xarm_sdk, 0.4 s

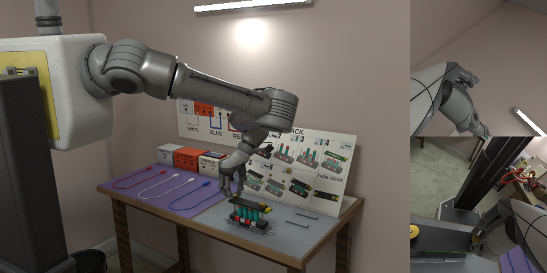R 482 -278 105, 0 -2 -100, -86 51 -1, 13, tips 16 36 134, 25 65 136, 6 65 135, -11 44 65. L 514 351 608, 81 -56 17, -47 -80 -36, 104, tips 9 10 133, 25 -112 135, 7 -113 135, -11 -113 131. Base. Camera -580 -920 662, 79 56 -27, 56 -82 -6
right.set_servo_cartesian([482.4, -277.6, 105.0, -179.3, -0.7, -120.7])
right.set_gripper_position(107)
right.move_thumb(16.1, 35.7, 134.3)
right.move_index(25.4, 65.0, 135.6)
right.move_middle(6.2, 64.8, 135.2)
right.move_ring(-10.7, 43.7, 65.0)
left.set_servo_cartesian([514.1, 350.7, 608.1, -64.7, -66.2, -147.9])
left.set_gripper_position(850)
left.move_thumb(8.8, 9.9, 133.1)
left.move_index(24.9, -112.5, 134.8)
left.move_middle(6.5, -112.5, 135.3)
left.move_ring(-11.4, -113.2, 131.3)
base.move(0.0, 0.0, 0.0)

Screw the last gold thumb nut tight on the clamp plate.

right.set_servo_cartesian([482.3, -279.1, 104.2, -179.3, 0.2, -173.4])
right.set_gripper_position(0)
right.move_thumb(17.2, 50.1, 129.7)
right.move_index(24.0, 56.7, 132.6)
right.move_middle(6.1, 59.8, 132.2)
right.move_ring(-10.8, 45.3, 61.0)
left.set_servo_cartesian([514.2, 350.9, 608.0, -64.7, -66.2, -147.9])
base.move(0.0, 0.1, 0.0)
